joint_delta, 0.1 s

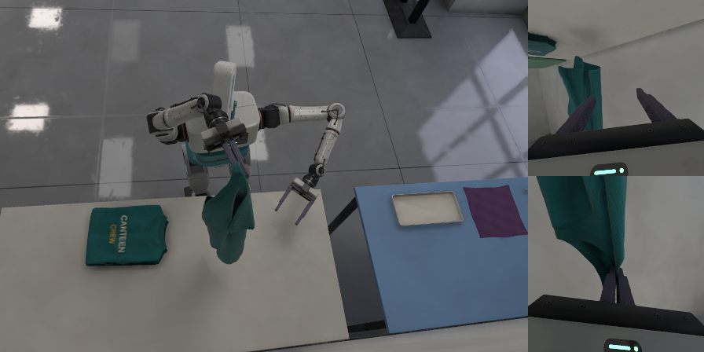R joints 154 8 -91 45 83 -63 -134, 549 -55 1660, 98 18 0, -17 97 16, 4. L joints 134 79 -145 120 34 13 61, 529 191 1094, 66 -74 -11, 73 67 -9, 96. Torso joints 329. Base. Camera 969 -224 2587, -39 22 -90, 26 96 12

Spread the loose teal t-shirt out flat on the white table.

R500501499503499501482496 L545571463509268538672500 B500500500
